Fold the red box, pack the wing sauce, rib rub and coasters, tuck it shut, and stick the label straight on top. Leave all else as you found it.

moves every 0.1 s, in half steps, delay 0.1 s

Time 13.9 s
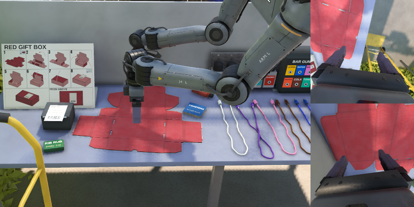C533 R487720627500600500504500400094e567640593 L489696528500600500504500400094e562634480

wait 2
R497498501502498501500
R493496503503496502500
R490492505505494503500
R486488508507492504500
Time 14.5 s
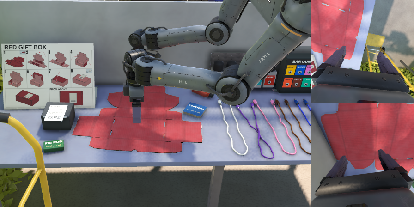C533 R486719627499600502507502400094e567640594 L489696528500600500504500400094e562634480

R480486509507490507500
R478484510511488509500
R474482508513486510500
R472480504513484510500e509500520
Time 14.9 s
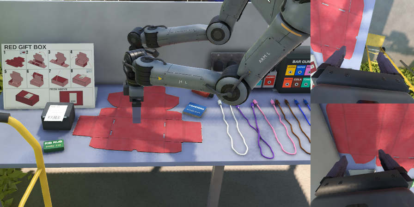C533 R481716629492599510516511402094e569640596 L489696528500600500504500400094e562634480

R467476501514480511500e511500523
R464474497516476512500e511500523
R465474488515474514500e512500522
R466474479515470514500e514498523
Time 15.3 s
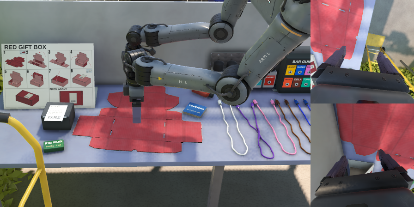C533 R473710628480596519531524408094e571640601 L489696528500600500504500400094e562634480

R465474469515468514500e515498526
R467476458512466515500e515498528
R474480444512460515500e519496530
R482484430510456514500e521496531
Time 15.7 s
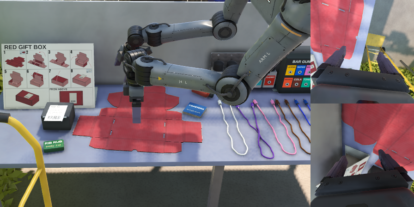C533 R466705619464591521551538423094e575639608 L489696528500600500504500400094e562634480

R490486417509452515500e521494534
R493482404508444517500e523490540
R490470398507434523500e518486547
R481456406506430532500e515482552
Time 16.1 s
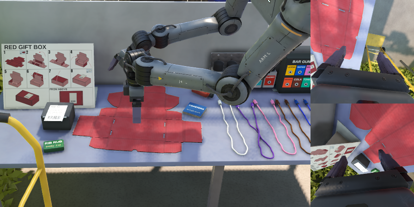C533 R464700598446584508572551453094e579637617 L489696528500600500504500400094e562634480

R477440420504432535500
R477428427506432536500
R486418428505432541500
R498414423503432542500
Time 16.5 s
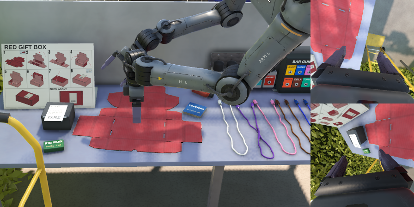C533 R460685581428565478568573494094e581632627 L489696528500600500504500400094e562634480

R516412416501432540500
R532406407497432543500
R551404398491430541500
R573400390484430537500e486468538
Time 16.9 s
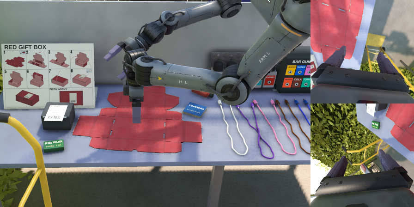C533 R467666560433542439538590521094e581626637 L489696528500600500504500400094e562634480

R595394387477430533500e483468534
R615390393471430529500e483472527
R633388406466428524500e481474523
R648390427465428518500e479474522
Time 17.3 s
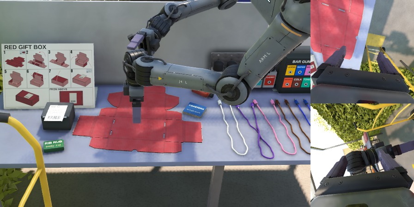C533 R493642536469515406507599513094e577619643 L489696528500600500504500400094e562634480

R661392451463428515500e479472522
R670396476460428508500e480472521
R675394498461426499500e477472519
R675394509470420479500e463474510
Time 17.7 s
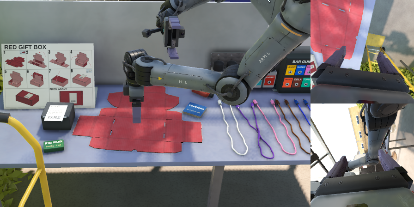C533 R530619530523486404502599486094e573613648 L489696528500600500504500400094e562634480

R640420497496426457500e447484495
R587458474526444450500e438496478
R549486459544460455500e438502471
R534498455553468460500e437498468
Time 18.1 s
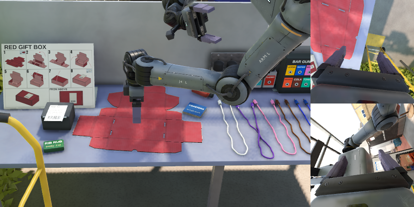C533 R553608525556483419539592507094e562611645 L489696528500600500504500400094e562634480

R532504459555474464500e439494469
R534508464559480466500e442490472
R535514470561482470500e444488473
R533516473562486472500e443482470
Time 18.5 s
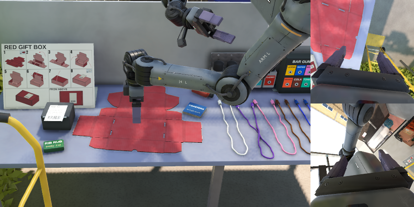C533 R561610517567501426556565552094e549609639 L489696528500600500504500400094e562634480

R533520478565490474500e445478471
R531524484566494477500e445474471
R528526489565498482500e448472470
R525528494563502485500e451468470
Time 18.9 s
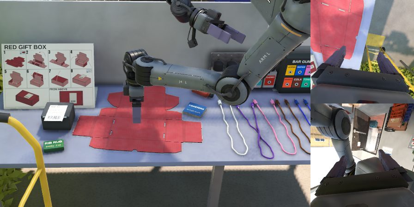C533 R568616513573523436561521577094e537604632 L489696528500600500504500400094e562634480

R521532501564506488500e453464473
R516534505565510490500e454462472
R512534507563514494500e457460471
R507536511560516497500e458458472
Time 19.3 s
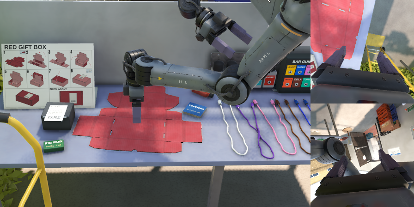C533 R572623514571546447567479572094e527596625 L489696528500600500504500400094e562634480

R502536515558520498500e462456474
R497536520556524501500e466456475
R493536524553524505500e468454476
R488534523550526507500e470454472
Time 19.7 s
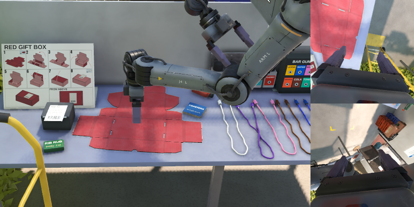C533 R571631518563567460577454544094e519586619 L489696528500600500504500400094e562634480

R483532524546528509500e474454474
R480530528542530512500e477452476
R478528529539530512500e479450477
R473524528537532513500e481452477
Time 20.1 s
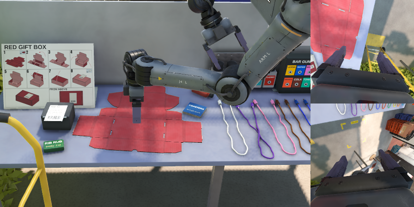C533 R567638524549583473587452509094e514575614 L489696528500600500504500400094e562634480

R471522529533532515500e485456479
R471518529528530515500e488458478
R469516528526530516500e489460479
R469514528523528516500e491462480
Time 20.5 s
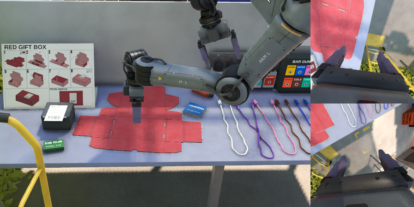C533 R560643530533593483590464477094e511566610 L489696528500600500504500400094e562634480

R469512528521528515500e493466481
R470510526518526516500e493466481
R471508524516524517500e494466482
R472504523512524515500e497466486 Le500498500
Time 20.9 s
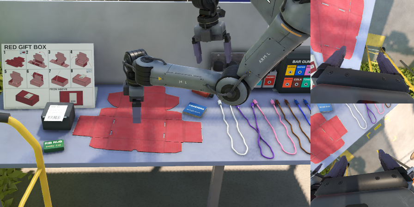C533 R553645536518598491587480455094e509558606 L489696527500600500504500400094e562635480

R471502520510522514500e498468487
R472502518509518512500e499474490
R478502517507516511500e500480493
R481500516507516511500e498480492
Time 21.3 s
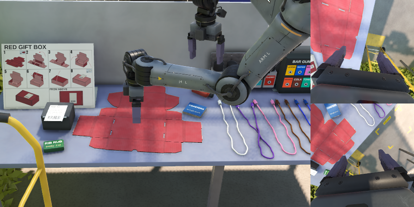C533 R548645541508600496580491441094e509552604 L489696527500600500504500400094e562635480

R482500515506514509500e500480488
R484500511505510508500
R489500507503508507500
R491500506502506504500
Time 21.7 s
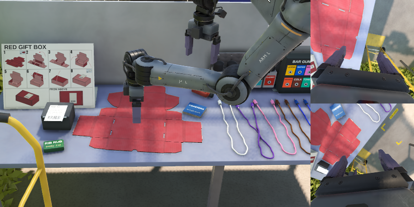C533 R544645543501600499575498434094e509549602 L489696528500600500504500400094e562634480

R495498504501504503500
R496498502501502503500
hold
hold
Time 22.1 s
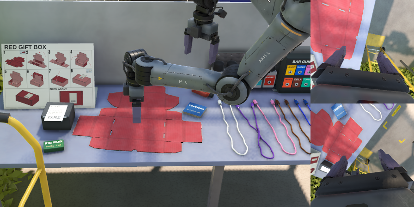C533 R543645544500600500574500433094e509549602 L489696528500600500504500400094e562634480

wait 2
Le488496500
Le479492499
R500500500 Le478490498
Le476488497
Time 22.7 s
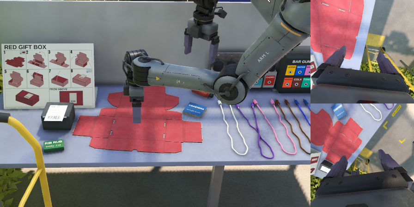C533 R543645544500600500574500433094e509549602 L489696528500600500504500400094e558633479

Le473486498
Le470484496
hold
hold
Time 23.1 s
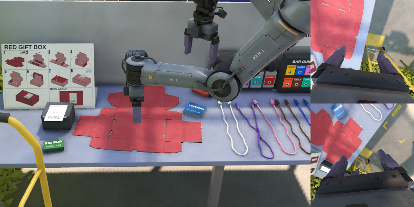C533 R543645544500600500574500433094e509549602 L489696528500600500504500400094e553630479

hold
hold
hold
B500499495
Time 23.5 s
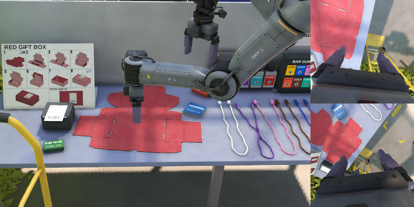C533 R543645544500600500574500433094e509549602 L489696528500600500504500400094e553630479

B500497486
B500495475
B500494465
B500492456
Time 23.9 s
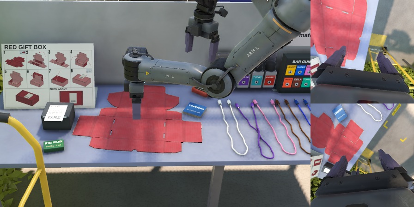C533 R545645550500600500569500427094e515549610 L489696538500600500497500400094e550630484

B501490447
B502488439
B502487433
B503486429
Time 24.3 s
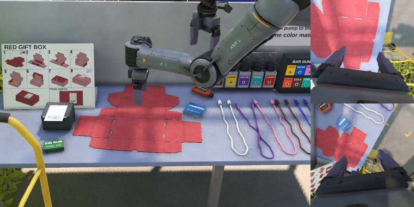C533 R550645565500600500554500416094e531549631 L493696564500600500479500402094e543630500

B504485426
B504485424
B504485422
B505486424
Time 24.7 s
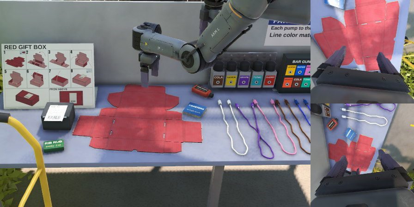C533 R560645584500600500533500406094e557549652 L504696596500600500456500410094e537630522

B505486427
B504487431
B504488435
B504489442
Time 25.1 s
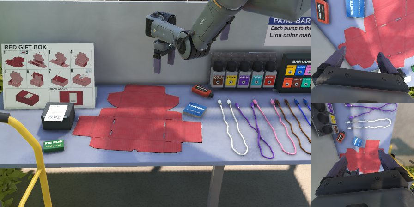C533 R572645599500600500512500401094e584549665 L520696622500600500438500422094e537630543

B504491451
B503492460
B502494469
B501496479
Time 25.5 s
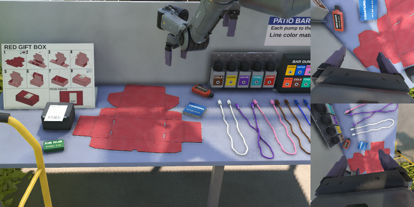C533 R580645606500600500499500400094e601549671 L532696637500600500428500430094e538630556

B501498489
hold
hold
hold
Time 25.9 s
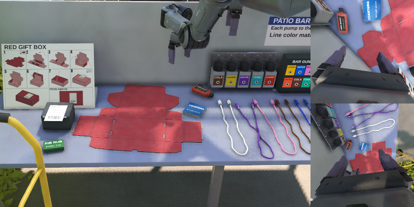C533 R582645607500600500497500400094e603549671 L534696638500600500427500432094e539630558

hold
hold
R500504500 L500504500
R500512500e500512500 L500512500e500512500
R500524500e500524500 L500524500e502526501
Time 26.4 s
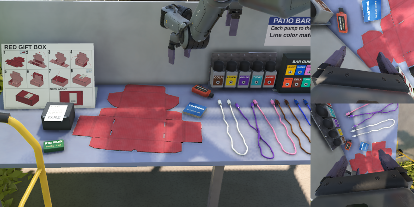C533 R582646607500600500497500400094e603550671 L534696638500600500427500432094e538631557

R500534500e500536500 L500536500e502538501
R500544500e500544500 L500544500e498542499
R500554500e497552501 L500552500e494542499
R500550500e498548499 L500550500e494540499
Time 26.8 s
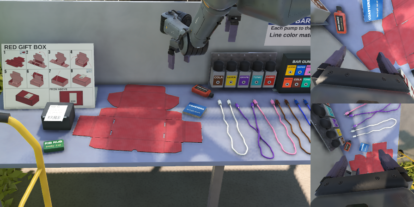C533 R582655607500600500497500400094e603560671 L534705638500600500427500432094e538640557

R500540500e500540500 L500540500e500540500
R500536500e500538500 L500536500e502540501
R500538500e500540500 L500538500e500540500
R501540498e500540500 L500542500e500540500
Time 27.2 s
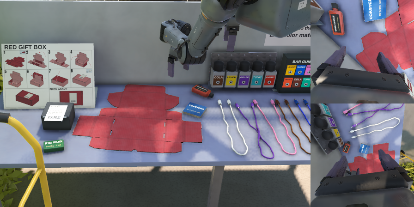C533 R581664607500600500497500400094e603569671 L534715638500600500427500432094e538649557

R500540500e500540500 L500542500e500540500
R500540500e500540500 L500540500e500540500
R500540500e500540500 L500538500e500540500
R500538500e500538500 L500536500e502540501
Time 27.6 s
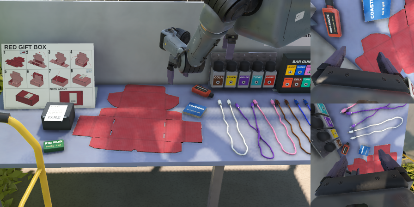C533 R581674607500600500497500400094e603578671 L534724638500600500427500432094e537658557

R500538500e500538500 L500538500e502540501
R500540500e500540500 L500540500e500540500
R500542500e500540500 L500542500e500540500
R500538500e500538500 L500538500e503540499
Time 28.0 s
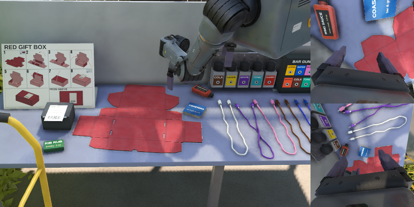C533 R582683607500600500497500400094e603587671 L534733638500600500427500432094e537667557

R500528500e502532501 L500530500e506540501
R500518500e503520499 L500518500e508532502
hold
hold
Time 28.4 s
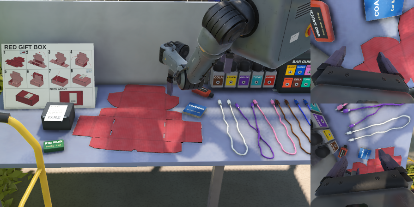C533 R582688607500600500497500400094e603592671 L534738638500600500427500432094e539673558

hold
L500504500
hold
R497504498500500500460 L494494499500498500460
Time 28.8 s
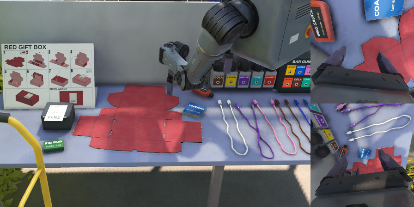C533 R581688607500600500497500400094e603592671 L534739638500600500427500432094e538673558

R480516495500500500460e480498487 L470470491500492500460
R461528490500500500460e468506483 L444452480500484500460
R453538488e465524481 L423462472500482500460e522512488
R459546486500500500460 L413480465500482500460e502510485
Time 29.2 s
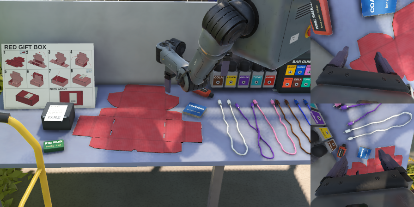C533 R576692606500600500497500400082e597594668 L525731636500600500433500426066e543674556

R461550488500500500460 L410490463499480502460
R460550489500500500460 L408492467499480502460
R461548490499500502465 L407498468500482500468
R462550489 L408502467500482500500
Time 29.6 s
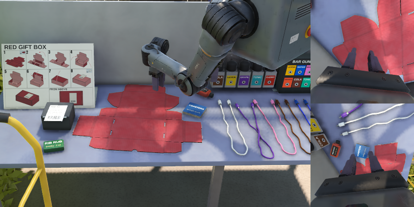C533 R567703603501600500497500400025e591603664 L505729628500600500444500417023e537675554

R462550489 L409506465499482502500
R464550490 L408506467499482502500
R463550491e474530470 L409510468500482500500
R465552492 L409510468502482501500
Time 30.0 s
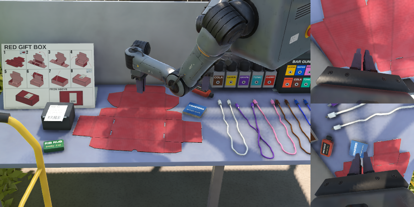C533 R559715601500600500497500400011e586611658 L484730620500600500456500410012e526673551

R466552491500500500500 L411512466500480500500
R467552489 L411514466500480500500e433474482
R467552489 L409518468502482501500
R468554492 L409520468502482501500
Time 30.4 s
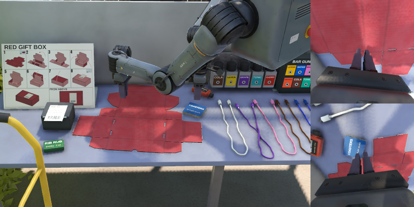C533 R551726599500600500497500400011e582619652 L464734613500600500470500405012e512667547

R469556493 L414524468500482500500
R472554492e485532467 L416528469500482500500
R475556494e489538468 L421538472500482500500
R482554496e500544477 L433544475499484502500
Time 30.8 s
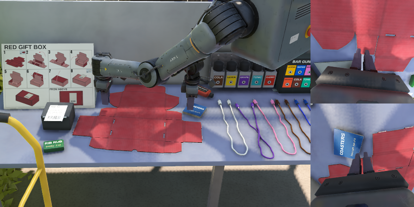C533 R544739597500600500497500400011e579627645 L445740606501600500484500401012e499657547

R494532499 L462528486501490503500
R500508500
hold
hold
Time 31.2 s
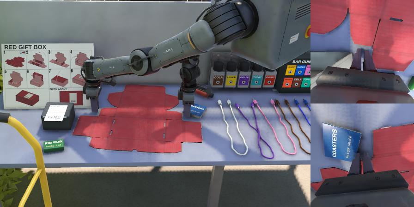C533 R543745597500600500497500400011e579631643 L438744603500600500490500400012e496653549

hold
R500508493 L500510496
R500518488e503526488 L501518491
R498524487e508530491 L502520492
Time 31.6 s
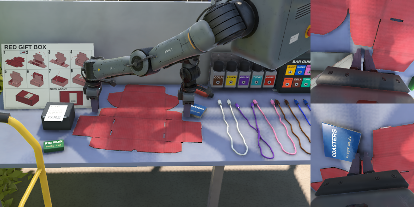C533 R542745596500600500497500400011e579632642 L438746603500600500490500400012e496653549

R501530494e510532492 L503518495
R507522504 L503512502
hold
hold
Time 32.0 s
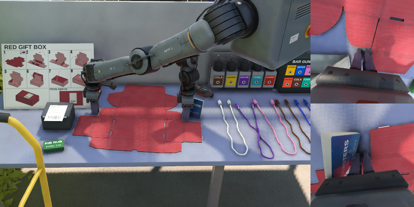C533 R542748595500600501497501400011e580636641 L438748602500600500490500400012e496651550

hold
hold
R497504501 L508506502
R492502502 L512504503
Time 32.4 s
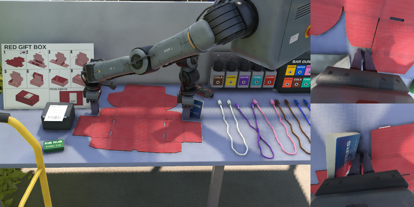C533 R542748595500600500497500400011e580636641 L438748602500600500490500400012e496652549

R483500504499500494500 L518506502501498506500
R483498501502498489500 L522510499504500509500
R487498499514498492500e478508456 L521510496516502505500
R485494498524500499500e481514451 L521508496525502497500
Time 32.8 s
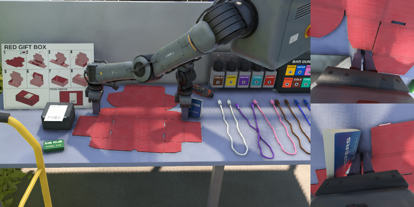C533 R540747596507600503498503400011e577636635 L439748602494600503491503400012e500661541

R486494496518508504500 L519508495519494493500
R486492496507514507500 L519506495505488491500
R485482502495512509500 L520494498493490493500e501498506
R478470501486506510500 L522478499485498493500
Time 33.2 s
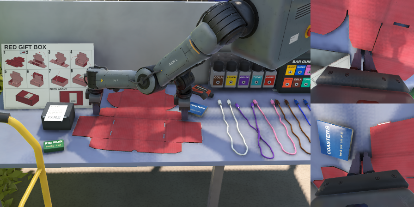C533 R541746595509599512492513401011e576638633 L439747601494599513497513401012e502664538

R469462504484498514500 L527468502480504490500
R462460505483492516500 L537466501480508487500
R455458505488496512500 L548466499
R446460504 L558470498495504492500
